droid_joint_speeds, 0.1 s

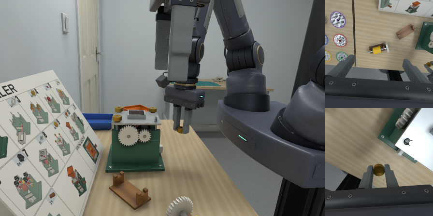R joints -37 42 -5 120 -26 32 19, 333 -18 123, 0 0 -100, 61 -79 0, 25. L joints -1 14 1 95 -21 73 8, 438 269 325, 0 0 -100, 0 -100 0, 110. Torso joints 529. Base. Camera 490 553 345, -16 -95 -27, -99 15 6

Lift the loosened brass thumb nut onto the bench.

[-0.15, 0.10, -0.19, 0.04, 0.18, -0.17, 0.54, 0.89, 0.00, 0.00, 0.00, 0.00, 0.00, 0.00, 0.00, 0.00, 0.000, 0.000, 0.000, 0.00]
